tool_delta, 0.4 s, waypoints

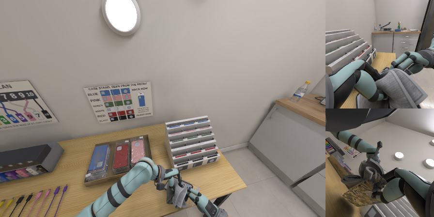R 108 576 178, -56 57 61, -41 -82 39, 6, tips 12 28 105, 20 46 104, 7 47 105. L 77 572 199, 47 76 -46, -68 -2 -73, 11, tips 5 -11 104, 17 -34 102, 4 -37 104. Base. Head 6 32. Camera 675, 0 57 82, 100 1 0

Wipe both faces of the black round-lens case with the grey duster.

R499501501500500500494t502521492i498492497m498490495 L498507502500500500489t511464490i497516489m501510494 B500500500 E500501
